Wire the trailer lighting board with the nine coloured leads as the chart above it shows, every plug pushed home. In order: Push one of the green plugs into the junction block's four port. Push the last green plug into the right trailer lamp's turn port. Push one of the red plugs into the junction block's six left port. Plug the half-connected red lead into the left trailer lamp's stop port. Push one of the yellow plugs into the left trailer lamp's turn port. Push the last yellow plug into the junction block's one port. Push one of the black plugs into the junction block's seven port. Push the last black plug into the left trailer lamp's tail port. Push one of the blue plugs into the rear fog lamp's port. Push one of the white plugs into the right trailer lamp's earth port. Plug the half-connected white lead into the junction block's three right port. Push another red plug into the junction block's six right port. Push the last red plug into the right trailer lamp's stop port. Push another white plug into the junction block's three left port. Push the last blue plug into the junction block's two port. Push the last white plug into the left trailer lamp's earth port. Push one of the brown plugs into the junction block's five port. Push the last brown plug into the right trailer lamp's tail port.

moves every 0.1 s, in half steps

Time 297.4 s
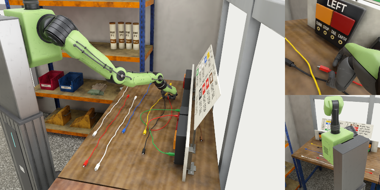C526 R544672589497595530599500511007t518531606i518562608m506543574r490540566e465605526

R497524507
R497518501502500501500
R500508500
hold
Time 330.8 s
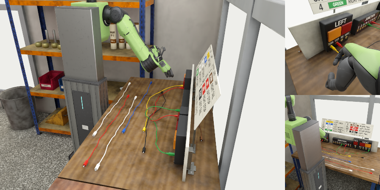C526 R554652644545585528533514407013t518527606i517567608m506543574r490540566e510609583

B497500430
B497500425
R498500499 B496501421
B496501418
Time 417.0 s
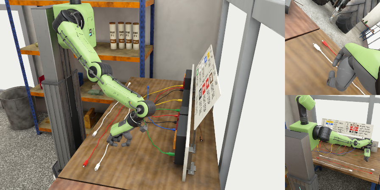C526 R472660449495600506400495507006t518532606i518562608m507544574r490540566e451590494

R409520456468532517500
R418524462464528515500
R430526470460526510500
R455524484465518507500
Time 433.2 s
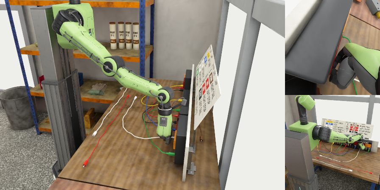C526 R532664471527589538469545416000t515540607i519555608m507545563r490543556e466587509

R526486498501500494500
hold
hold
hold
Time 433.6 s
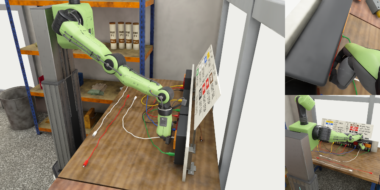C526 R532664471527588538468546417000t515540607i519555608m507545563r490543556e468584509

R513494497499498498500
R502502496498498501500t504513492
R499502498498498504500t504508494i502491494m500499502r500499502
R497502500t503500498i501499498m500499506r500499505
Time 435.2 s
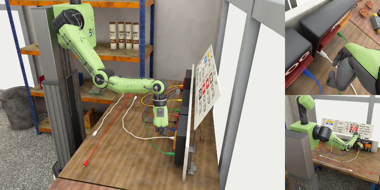C526 R524657480508593537497537407007t518531606i518563608m507544574r490540566e453604512

R467498583494452495500
R465508592494452492500
R465516597495452486500
R465522597495454484500
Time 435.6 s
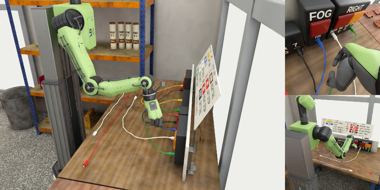C526 R516659499503594534532531411007t518531606i518563608m507544574r490540566e437618521

R467524595494458479500
R467528593493458475500
R467528588493460470500
R472524572490464467500
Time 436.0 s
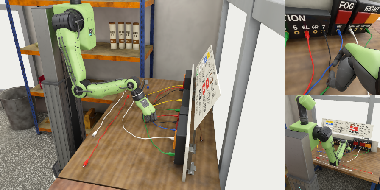C526 R509665517511595530562517424007t518531606i518563608m507544574r490540566e418627533

R480518553487470467500
R490510533488478471500
R495504516490486480500
hold
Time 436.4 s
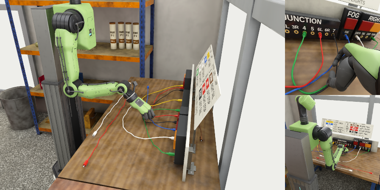C526 R507666522524594524574499433007t518531606i518563608m507544574r490540566e405629539

hold
R501500502502500499500
hold
hold
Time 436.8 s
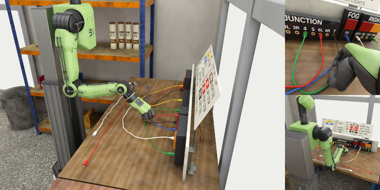C526 R508666522525594525574498433007t518531606i518563608m507544574r490540566e404629540

R500500500500500500500 B499500501
B496500508
B489500521
B480499537
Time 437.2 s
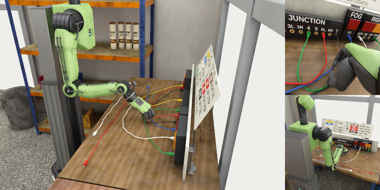C526 R507667527524594525576498435007t518531606i518563608m507544574r490540566e404629540

R498498504 B472499552
B467498564
B463497573
B460497578
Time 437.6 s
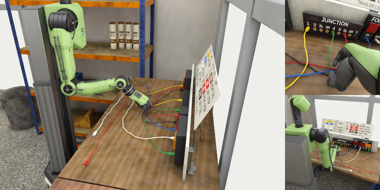C526 R503666551519594530587498451007t518531606i518563608m507544574r490540566e399629545

B459497577
R500500500 B459497575
B462497571
B467497562
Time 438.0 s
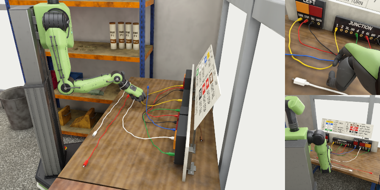C526 R493666576512594533595498470007t518531606i518563608m507544574r490540566e393629548

B473498550
R502502500 B480498536
B489499520
R500500500
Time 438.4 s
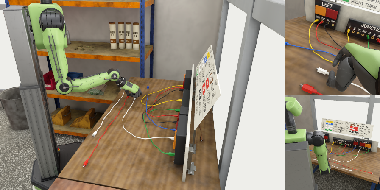C526 R487666587509594534598498479007t518531606i518563608m507544574r490540566e389629550

R502502500
R502502500
hold
hold
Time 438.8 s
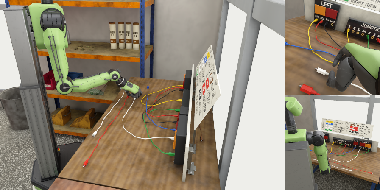C526 R487667586509594534598498479007t518531606i518563608m507544574r490540566e389629550

hold
hold
R501512506 B500500500
R501524510500498502500
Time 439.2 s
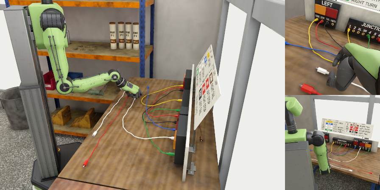C526 R487668587509594534598499479007t518531606i518563608m507544574r490540566e389629550

R500530514500498502500
R502530514500498502500
R501526508
R500520502
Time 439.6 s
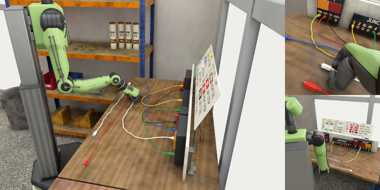C526 R487674589507594534598500480007t518531606i518563608m507544574r490540566e390629552

R500512500500500500500
hold
hold
Rt500504501i500496501
Rt500502500i500498499
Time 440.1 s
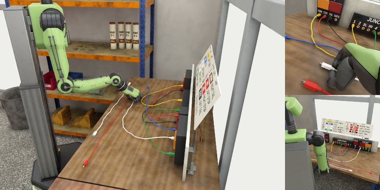C526 R487674589507594534598500480006t518532606i518562608m507544574r490540566e390629553

Rt501507497i501493497m500500497r500500497
Rt501511494i502490494
Rt501511495i502490495m500500497r500500497
Rt500506498i501495498m500500497r500500497
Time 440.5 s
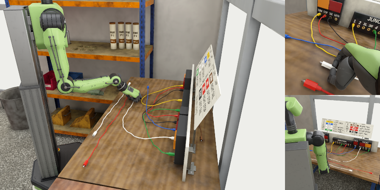C526 R487675589507594534598500480000t519539603i519556605m507544571r490540563e390629553

Rt500502500i500498500m500500497
Ri500498500m500500497r500500497
Rt500502500m500500497r500500497
Rm500500497
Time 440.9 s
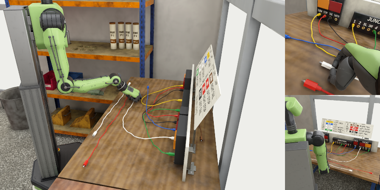C526 R487675589507594534598500480000t518539604i519556606m507544567r490540559e390629553

Ri501497499m500500497r500501497
Rt500504499i501495499m500500497
Rt500506498i501494498m500501498
Rt500507497i501493497r500501499
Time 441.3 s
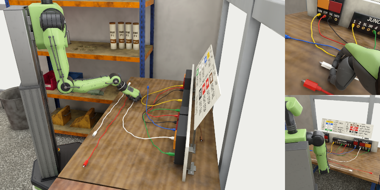C526 R487675589507594534598500480000t518539605i519555606m507544564r490541557e390629552

Rt500509496i501492496m500501499r500502499
R500500500t501511495i502490495
R499482496504508503500
R501460490511516505500t501509495i501491495
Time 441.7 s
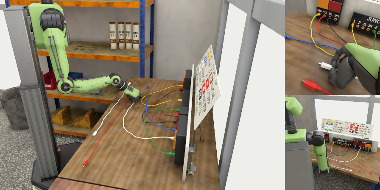C526 R487674589507593535598501478000t518540605i523555607m507545563r490543556e390629552

R500438470513528506500t501505497i497495497
R497428448513536510500t501504498i497496498
R496434424508542513500
R494450408502546516500t501506497i500494497
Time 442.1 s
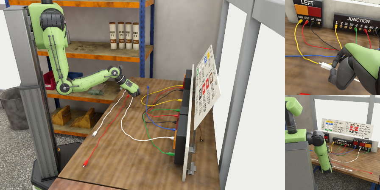C526 R487660579510591541589510455000t517539606i519555607m507545563r490543556e391628544

R493466398498546514500t502508496i501493497
R490476394494546515500t502509495i501492496
R490484390490548513500t502510494i502491495
R490488390490550513500t502512493i502490494
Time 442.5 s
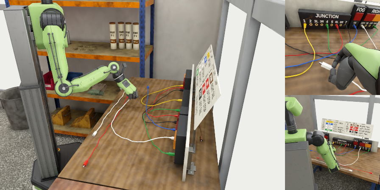C526 R485654557514593534567516428000t517539606i519554607m507545563r490543556e396624528

R490492390489554511500i502489494
R490494392489556509500
R489494399489556507500
R488494411490558503500
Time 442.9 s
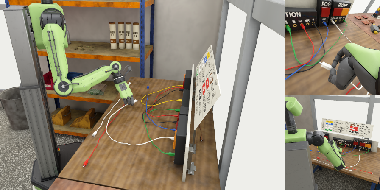C526 R483653534518596520532514406000t517539606i520554607m507545563r490543556e400618517

R491496429494556501500
R493500448498552498500t502511494i501491494
R496500470499542496500t501507497i500494497
R498500486501530496500t501506497i500495497
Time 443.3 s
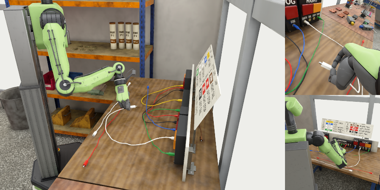C526 R482653522525596510496512401000t517539606i519554607m507545563r490543556e403616514

R497500494
R498500498500504500500i501495497
hold
hold
hold
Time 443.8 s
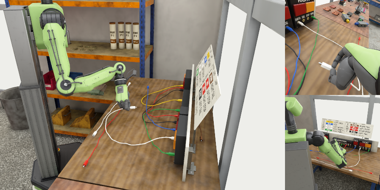C526 R482653522526596509489512401000t517539606i519554608m507545563r490543556e404616514

B507500502
B520500506
R504502501 B535500511
B547501515
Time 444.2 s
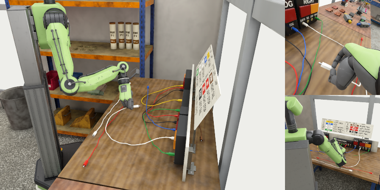C526 R489652525527596509490512401000t517539606i519554608m507545563r490543556e412616517

B556501518
B561501518
B562501517
B559501517
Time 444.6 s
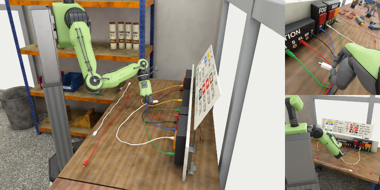C526 R517653541526596511496512401000t517539606i519554608m507545563r490543556e440616529

B553501515
B543501512
B530500508
B515500504
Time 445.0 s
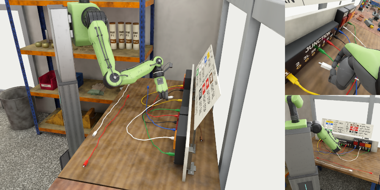C526 R537653553525596511499512401000t517539606i519554608m507545563r490543556e460616538

hold
hold
hold
hold
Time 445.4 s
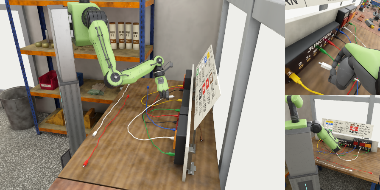C526 R537653553525596512500512401000t517539606i519554608m507545563r490543556e461616538

hold
hold
hold
R498504494500510498500
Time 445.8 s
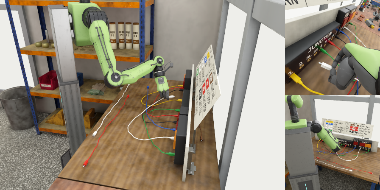C526 R537653554525596512500512401000t517539606i519554608m507545563r490543556e461616538

R498514486502522498500
R497532474500534500500
R499548462500540500500
R505550466500536498500
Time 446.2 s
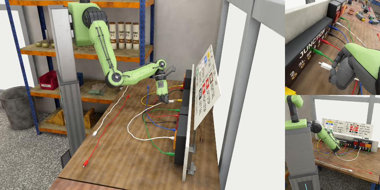C526 R537659548528596506478513403000t517539606i519554608m507545563r490543556e462616540

R509540478502526496500
R508520490502514496500
hold
R500500500500500500500
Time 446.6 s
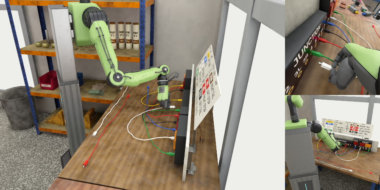C526 R539665545531595503466514407000t517539606i519554608m507545563r490543556e463617542

hold
R502500500
R512498498498496508500
R524498495498492516500
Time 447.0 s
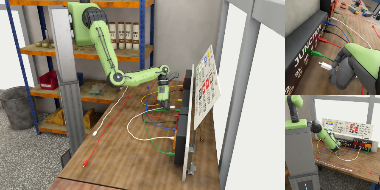C526 R539665545528596503467513406000t517539606i519554608m507545563r490543556e465617542

R530498495500492520500
R528498495500492518500
R522496495500494510500
R516498496500498504500
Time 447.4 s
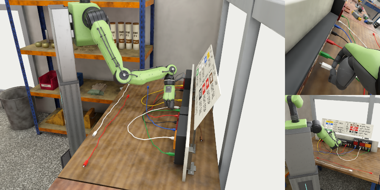C526 R545664544517599505471509405000t517539606i519554608m507545563r490543556e473615546

R514498496
R514498498500500500500
R510500498
Rt502507496i501493496
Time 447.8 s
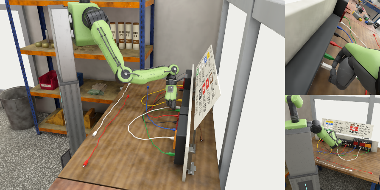C526 R546664543516599505471510405000t516539606i519555608m507545563r490543556e475614547

Rt503509496i502492496
Rt503510495i502491495
R506500500500500498500t503512494i502489494
R514498498t503513492i502488492
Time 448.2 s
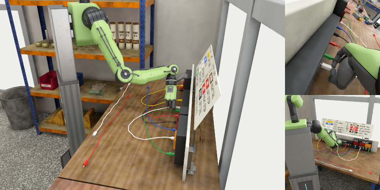C526 R546664543516599505471510405000t517539607i520555608m507545563r490543556e474614547

R522498497502498498500
R526498497
R526498497502498496500
R524500495
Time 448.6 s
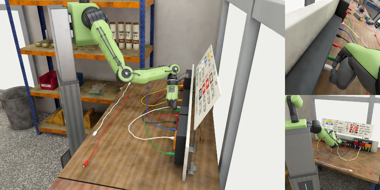C526 R549664543517598506471511405000t515540606i519554608m507545563r490543556e476613547

hold
hold
R510500498500500500500
R502502498500500502500
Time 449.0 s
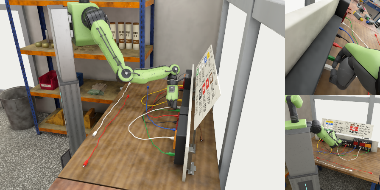C526 R549664543517598506471510405000t515540606i519554608m507545563r490543556e476613547

R498504500t504509495i502492495m500499503r500499502
R496502500t503501498i501500498m500499506r500497506
Rt502495500i500505500m500498508r500498506
R500502500t501494500i499506500m500499508r500499506
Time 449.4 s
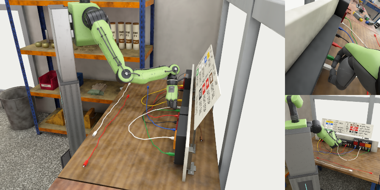C526 R548664543516599505471510405000t517538606i520555607m507543568r490541561e476614547

Ri498507501m499500506r500500506
R500504500i498507502
R498502500500498500500t500497500i498509502
R494496500500490498500i498509502
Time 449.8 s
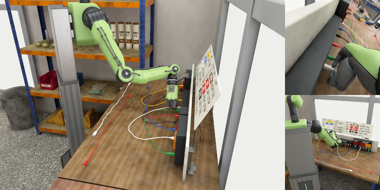C526 R548663543516598505472510405003t518533606i518559607m506543574r490541566e475614547

R488490500498478496500i498509502
R478482507496462494500
R468474517496450494500i500498500
R457474529496444494500i501496499
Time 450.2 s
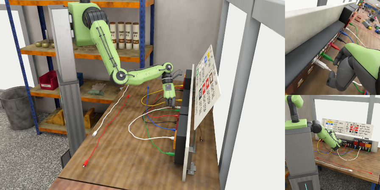C526 R544660544518598507497508400009t518531606i517567609m506543574r490541566e466614539

R451478539496442496500i501496499
R441486545498440498500
R435492552500440500500
R425496560502440502500i500499500
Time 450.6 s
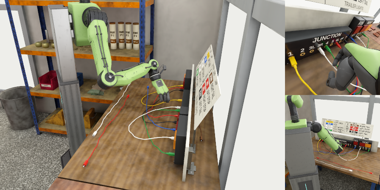C526 R532656553516598512539505408008t518531606i518564608m506543574r490541566e451613530

R419500564504442502500
R413504564506444502500
R411508564508446504500
R407510564510448504500
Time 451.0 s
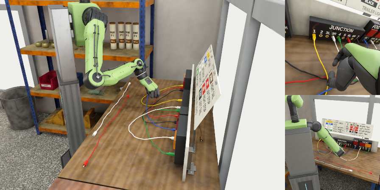C526 R514656567507598521573509433007t518531606i518563608m506543574r490541566e435611524

R407510564512452502500
R405512562514454502500
R405514558514456500500
R403518556516458496500
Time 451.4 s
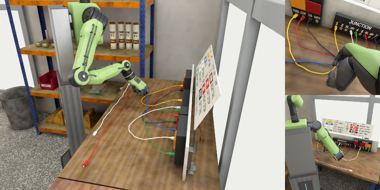C526 R494658580498595530592514463007t518531606i518563608m506543574r490541566e417607524

R405522554518460492500
R417528548516466486500
R433532538512472482500
R457528525508480482500
